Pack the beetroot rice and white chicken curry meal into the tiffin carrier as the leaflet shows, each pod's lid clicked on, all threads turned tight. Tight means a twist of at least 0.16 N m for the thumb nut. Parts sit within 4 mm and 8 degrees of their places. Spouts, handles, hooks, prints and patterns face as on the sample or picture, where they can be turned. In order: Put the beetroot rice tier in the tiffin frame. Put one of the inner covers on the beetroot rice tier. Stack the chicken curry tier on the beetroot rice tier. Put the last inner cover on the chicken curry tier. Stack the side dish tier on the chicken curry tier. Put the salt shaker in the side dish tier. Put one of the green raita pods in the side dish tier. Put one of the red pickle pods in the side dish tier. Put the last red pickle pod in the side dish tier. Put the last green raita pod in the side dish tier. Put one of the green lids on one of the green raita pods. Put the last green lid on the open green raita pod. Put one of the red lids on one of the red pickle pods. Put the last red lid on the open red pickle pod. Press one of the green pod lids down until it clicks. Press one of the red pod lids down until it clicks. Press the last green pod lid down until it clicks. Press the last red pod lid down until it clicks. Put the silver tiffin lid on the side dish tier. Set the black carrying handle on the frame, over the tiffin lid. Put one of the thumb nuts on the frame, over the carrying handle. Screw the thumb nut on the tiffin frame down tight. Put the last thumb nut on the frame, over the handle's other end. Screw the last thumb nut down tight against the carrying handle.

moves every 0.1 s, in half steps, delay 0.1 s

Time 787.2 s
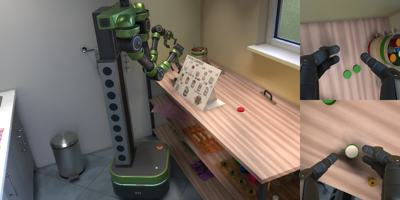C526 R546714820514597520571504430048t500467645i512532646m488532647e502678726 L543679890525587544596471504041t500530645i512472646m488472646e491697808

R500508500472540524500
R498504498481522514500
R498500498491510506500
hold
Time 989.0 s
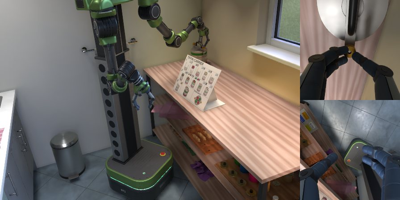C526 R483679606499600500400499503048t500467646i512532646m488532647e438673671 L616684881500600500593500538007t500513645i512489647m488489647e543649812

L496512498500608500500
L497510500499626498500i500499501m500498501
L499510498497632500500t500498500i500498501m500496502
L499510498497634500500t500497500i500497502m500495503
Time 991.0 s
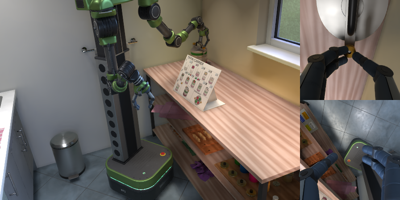C526 R483679606499600500400499503048t500467646i512532646m488532647e438673671 L616684881500600500593500537007t500513645i512488647m488489646e543648812

L496510498500604500500m500499501
L497510500499626498500i500500502m500497502
L497510500499632498500t500498500m500495503
L499510498497634500500i500499503m500493503
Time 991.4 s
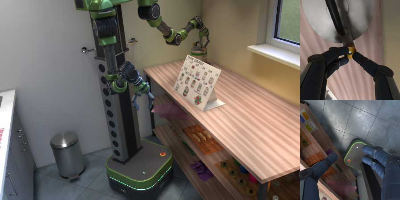C526 R483679606500600500400500503048t500467646i512532646m488532647e438673671 L615684880499600501599501490006t500513646i512489646m488491646e544644817

L499510498497632500500i500497503m500491504
L499510498496630498500t500497499i500496503m500490504
L497510497496608498500
L497510497496568498500t500499500i500498500m500499500
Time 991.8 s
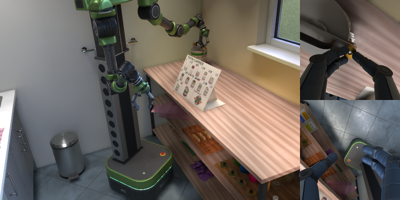C526 R483679605500600500400500504048t500467646i512532646m488532647e438673671 L615684881499600502562502421006t500513646i512490647m488489647e551629827

Lt500499499i500497499m500499499
Lt500500499i500496498
Li500495499
Lt500498499i500494501m500498501
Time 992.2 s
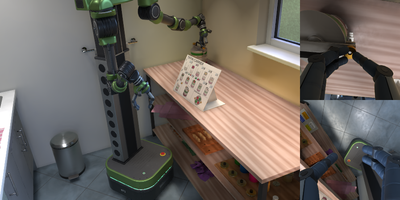C526 R483679606499600500400499503048t500467646i512532646m488532647e438673671 L615685881500600501537501407007t500513645i512489645m488489645e554620830

L497502497i500496502m500497502
L497490497
L497484497499482498500t500499501i500503502m500500502
L499486498499440498500i500506502
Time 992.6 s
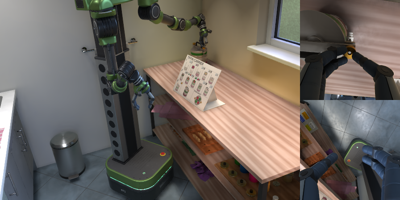C526 R483679606499600500400499503048t500467646i512532646m488532647e438673671 L615684880499600501537501407008t500512645i512486646m488488646e554620830

L497492500500400500500i500505500
L497494497499378498500i500502499
L497496497499372498500
L497498497499370498500i500499500
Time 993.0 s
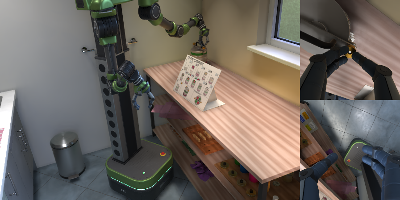C526 R483679606499600500400499503048t500467646i512532646m488532647e438673671 L615683881499600501577501436006t500512646i512490647m488489647e548634825

L499498498500370500500i500499500m500500499
L499498498502370499500
L500502500502392499500
L499514498502434499500
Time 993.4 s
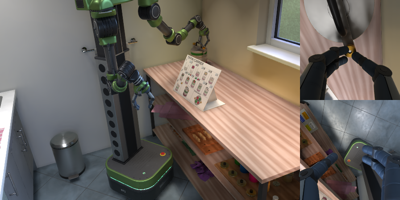C526 R483679606499600500400499504048t500467646i512532646m488532647e438673671 L615683881499600500599501512006t500512646i512489647m488489647e543646815

L499520498500492500500
L496516498500556500500
L496512498500600500500t500501499
L497510500499624498500i500499501m500499501
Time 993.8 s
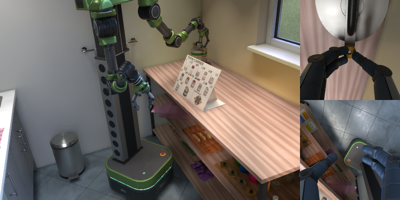C526 R483679606499600500400499503048t500467646i512532646m488532647e438673671 L616684880500600500596500528006t500512646i512489646m488489646e543648813

L497510500497632500500i500498502m500498503
L497510500497634500500t500499499i500497503m500496503
L499510498499632498500i500496504m500495504
L499510498497630497500t500497500i500494504m500493504
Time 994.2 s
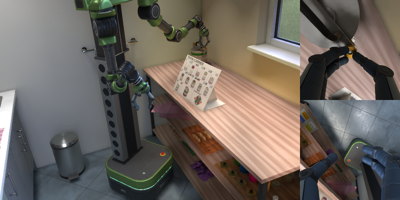C526 R483679606500600500400500504048t500467646i512532646m488532647e438673671 L615684880499600501588502453006t500514645i512490646m488491646e547638822

L499506498496612498500
L499496498494572500500t500500501i500497499m500497499
L500490497497516500500i500496498m500496498
L500490500499452498500i500496497m500496497
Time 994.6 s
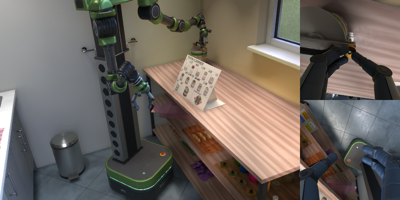C526 R483679606500600500400500504048t500467646i512532646m488532647e438673671 L615684880499600501540501408005t500511645i512489648m488489648e554622830

L497490497499406498500i500499499m500499499
L495492497499380498500i500501501m500501501
L496494495499372498500
L497496497500370500500m500502501
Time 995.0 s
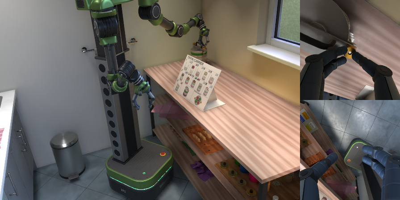C526 R483679606499600500400499503048t500467646i512532646m488532647e438673671 L616683881499600500576501435008t500512646i512487646m488487646e548634825

L499498498500372500500
L500498500502372499500i500501500
L500504500500388497500
L499512498500428497500
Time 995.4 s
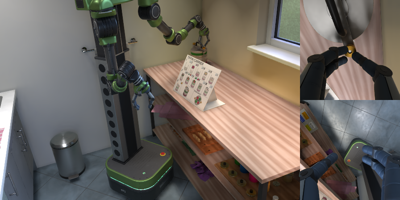C526 R483679606499600500400499504048t500467646i512532646m488532647e438673671 L615683881499600500600501509007t500512646i512488646m488489646e544646815

L497520497502484499500
L496516498500550500500
L496512498500596500500
L497510500498622501500i500500501m500498501
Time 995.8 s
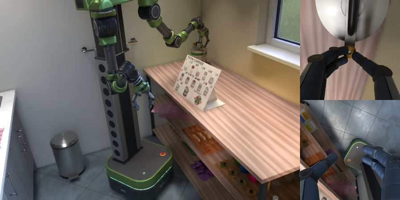C526 R483679605499600500400499503048t500467646i512532646m488532647e438673671 L616684880500600500596500529006t500513646i512489646m488490646e543648813

L497510500500632500500t500499499i500499502m500497502
L497510500499634498500i500498503m500495503
L497510500497632500500t500499498m500494503
L499510498497630500500t500498498i500496503m500493503
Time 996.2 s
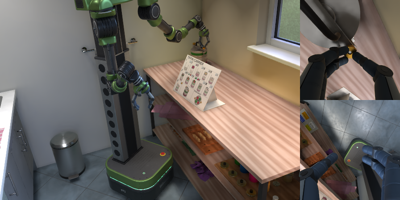C526 R483679606500600500400500504048t500467646i512532646m488532647e438673671 L615685880499600501589501455006t500513646i512490646m488490646e546639821

L499510498496616498500
L499510498496576498500
L499510496t500500501i500497500m500499500
L499510496497512500500t500501502i500495500m500498500
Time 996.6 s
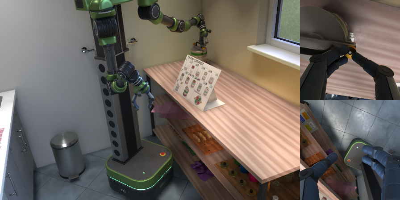C526 R483679606500600500400500503048t500467646i512532646m488532647e438673671 L615684881500600501541501409004t500512644i512491647m488489647e554622830

Li500493500m500497500
Li500492501m500497501
Lt500504503
L496506498t500506504i500496502m500498502
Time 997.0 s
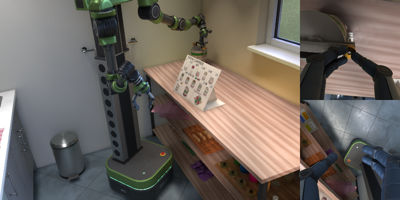C526 R483679606499600500400499503048t500467646i512532646m488532647e438673671 L615685880500600501537501407006t500510644i512487646m488488646e554620830

L496496498
L497488497497488500500t500504501i500505500m500502500
L500490497498448501500t500504499
L499492498500408500500m500502499
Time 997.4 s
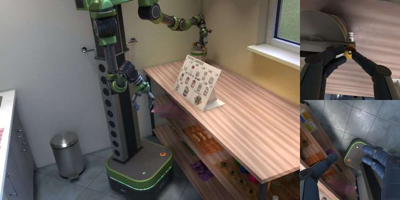C526 R483679606499600500400499503048t500467646i512532646m488532647e438673671 L615684881500600500538500408011t500513647i512483648m488487648e554621830

L497494497502382499500t500499499
L495494497500372497500
L497496497499370498500t500498500
L499498498499370498500
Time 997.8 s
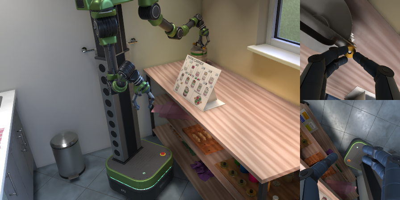C526 R483679606499600500400499503048t500467646i512532646m488532647e438673671 L615683881499600501586501449008t500514645i512488647m488489647e547637823

L500498500500370500500
L500502500502384499500
L499510498502424499500
L497520497502478499500
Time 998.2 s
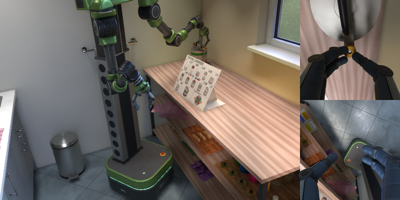C526 R483679606499600500400499504048t500467646i512532646m488532647e438673671 L616683881499600499597501526007t500513645i512488647m488489647e543647814

L496516498500544500500
L496512498500594500500
L497510500500622500500m500498501
L498510501499632498500t500498500m500496502
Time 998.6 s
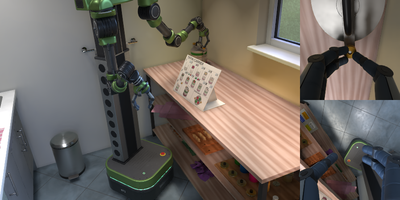C526 R483679605500600500400500503048t500467646i512532646m488532647e438673671 L615685880499600500599501515007t500513646i512489646m488490646e543647814

L498510501497632500500i500499502m500495502
L497510500496632498500t500497500m500494503
L499510498496630498500m500493503
L499508498496620498500t500496499i500498503m500492504
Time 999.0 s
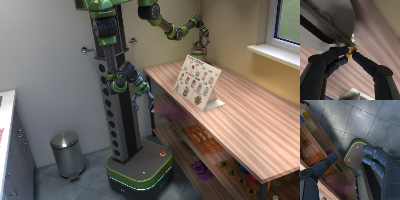C526 R483679605500600500400500504048t500467646i512532646m488532647e438673671 L615685880499600501580502440006t500513646i512489646m488490646e548635824

L499498498496582498500
L497488497497530500500t500500499i500499500m500499500
L499488498497464500500t500501499
L499490498499414498500i500499498m500503497
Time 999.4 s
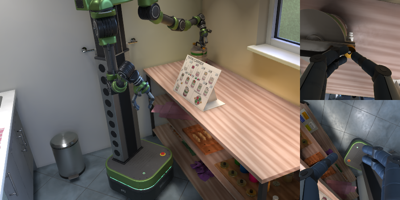C526 R483679606499600500400499504048t500467646i512532646m488532647e438673671 L615684881499600501539501408006t500510645i512489648m488486648e554621830

L496492498499384498500t500501500i500500499m500501499
L496494495499372498500
L497496497500370500500
L499498498502370499500
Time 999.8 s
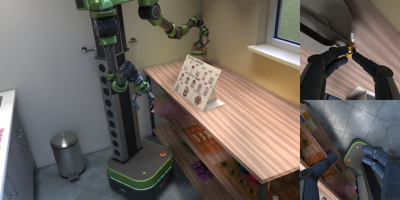C526 R483679606499600500400499503048t500467646i512532646m488532647e438673671 L615683881499600500585501447007t500512645i512489646m488489646e547637823

L499500498502370499500
L499502498500380497500
L499510498500420497500
L499518498502472499500
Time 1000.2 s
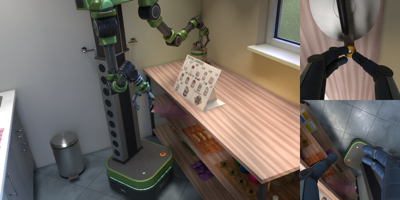C526 R483679606499600500400499504048t500467646i512532646m488532647e438673671 L615683881499600500597501524007t500512645i512489646m488489646e543647814

L497518500500538500500
L496510498500590500500i500500501
L497510500498620501500m500499501
L497510500500630500500t500499500i500499502m500498502
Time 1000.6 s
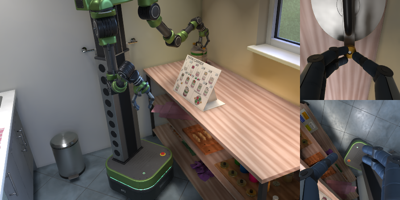C526 R483679605500600500400500503048t500467646i512532646m488532647e438673671 L615685880500600500599500517007t500513645i512489646m488490646e543647814

L497510500499632498500t500498500i500499503m500496503
L499510498496632498500t500497500i500498503m500495504
L499510498496632498500t500496500i500497504m500493504
L499510498497622500500t500495499i500495503m500492504
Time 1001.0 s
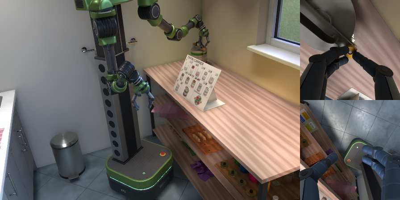C526 R483679605500600500400500503048t500467646i512532646m488532647e438673671 L615685880499600501581501442006t500513646i512490647m488490647e548636823

L499512498496586498500
hold
hold
Lt500503500i500501498m500499498
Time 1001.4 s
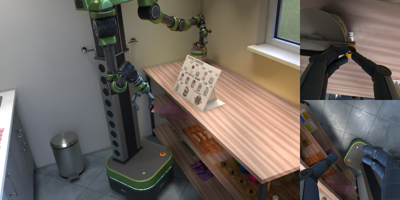C526 R483679605500600500400500503048t500467646i512532646m488532647e438673671 L615684880500600501538501408004t500510646i512488648m488490648e554621830

Li500501497m500497497
L500510497i500501496m500496496
L500498497t500505501m500497498
L500488497500494500500t500507503i500500501m500500502
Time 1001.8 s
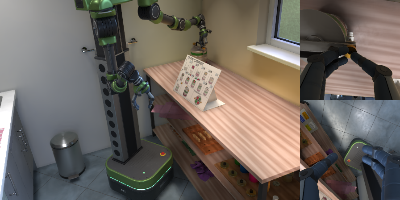C526 R483679606500600500400500503048t500467646i512532646m488532647e438673671 L615685881500600500537500407004t500510644i512489645m488488645e554620831

L500486497500458500500t500510504
L500488497500414500500t500506503i500499503
L496492498499384498500t500499499
L496494498499374498500t500495498m500501500
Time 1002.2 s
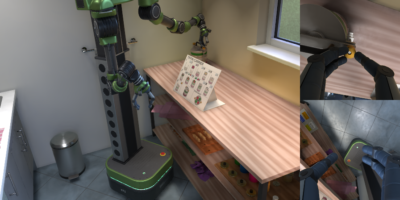C526 R483679606499600500400499503048t500467646i512532646m488532647e438673671 L616684881499600501557501418013t500518648i512489646m488488647e551628828

L496496498499372498500
L499498498502370499500t500497499
L500500497502370499500
L500500497502378499500
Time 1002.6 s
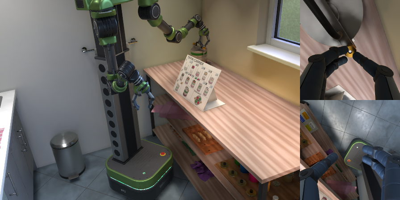C526 R483679606499600500400499504048t500467646i512532646m488532647e438673671 L615683881499600500599501483008t500514646i512488647m488488647e544643818

L499508498500416497500t500499500
L499518498502466499500
L496518501500532500500
L496512498498584501500
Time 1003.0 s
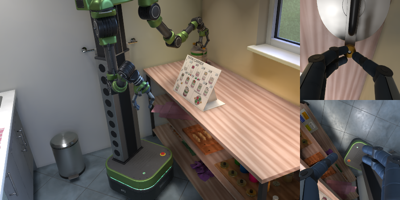C526 R483679606499600500400499503048t500467646i512532646m488532647e438673671 L616684881500600500593500538007t500513646i512488647m488488647e543649812

L496512501498618501500
L498510501499630498500m500498501
L498510501499632498500t500498499m500497502
L498510501497632497500m500495502
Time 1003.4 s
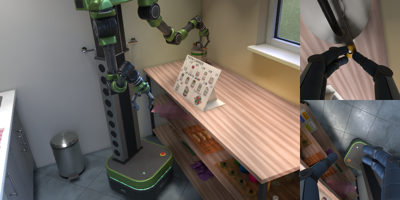C526 R483679605500600500400500504048t500467646i512532646m488532647e438673671 L615685880499600501598501480006t500513646i512489646m488490646e545643818

L497510500497632500500t500498498i500500502m500493503
L499510498496626498500m500491504
L497510497496590498500
L499510496496548498500
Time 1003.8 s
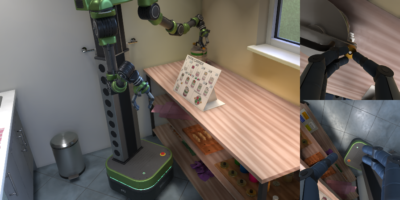C526 R483679605500600500400500503048t500467646i512532646m488532647e438673671 L615685881499600502555502416006t500513645i512489646m488490646e552627828

Lt500500501i500499500m500498500
Lm500497500
Li500498499m500496499
L500508497497502500500m500496500
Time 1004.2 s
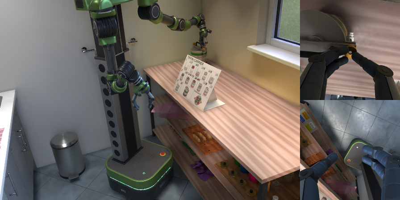C526 R483679606500600500400500503048t500467646i512532646m488532647e438673671 L615685881500600501537501407005t500511645i512489646m488490646e554621830

L500494497i500500501m500500501
L499480498497496500500t500502500i500501500m500502500
L499476498499466498500t500503500i500499500m500501500
L497480500500426500500t500509500i500492500m500492500
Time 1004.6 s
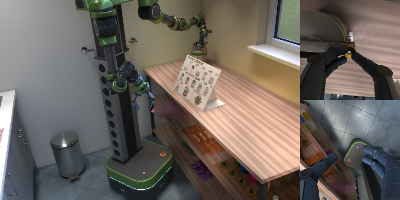C526 R483679606499600500400499504048t500467646i512532646m488532647e438673671 L615684880500600500537500407007t500512645i512488646m488488646e554620830

L495490497500398500500t500510500i500490500m500490500
L496494495500386500500t500508501
L497498497499384498500m500495500
L499500498500382500500
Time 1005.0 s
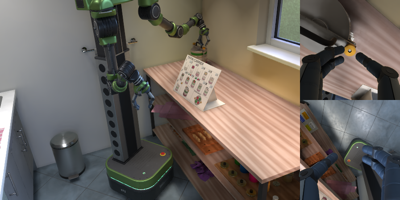C526 R483679606499600500400499503048t500467646i512532646m488532647e438673671 L615682881499600500579501439024t500521645i512480646m488480646e548635824

L500500500502384499500t500501500
L500498500502384499500
L497498500502384499500
L497498500502388499500
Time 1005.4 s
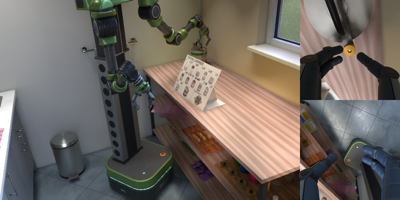C526 R483679606499600500400499504048t500467646i512532646m488532647e438673671 L616682881499600500600501507027t500523645i512478646m488478646e544646816

L499508498502420499500
L499520498502458499500
L497532500
L497532500
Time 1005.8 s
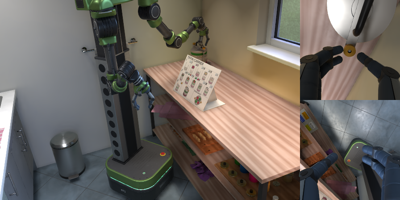C526 R483679606499600500400499503048t500467646i512532646m488532647e438673671 L616683881500600500582500557027t500523645i512478646m488478646e543649810

L497522500
hold
hold
hold
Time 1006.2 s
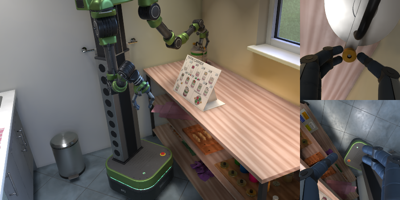C526 R483679606499600500400499503048t500467646i512532646m488532647e438673671 L616688881500600500582500558027t500523645i512478646m488478646e543650809

Lt500497500i500502500m500503500
Lt500495500i500504500m500504500
Lm500504500
Lt500501500i500504500m500504500
Lt500501500i500499500m500504500
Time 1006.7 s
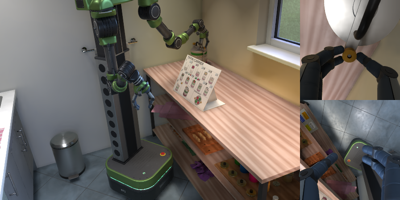C526 R483679606499600500400499503048t500467646i512532646m488532647e438673671 L616688881500600500582500558022t500520646i512481646m488481646e543650809

Lt500495498i500502499m500502499
Lt500486495i500508497m500507497
Lt500482493i500511496m500510496
Lt500486495i500509497m500508497
Lt500486495i500511497m500510497
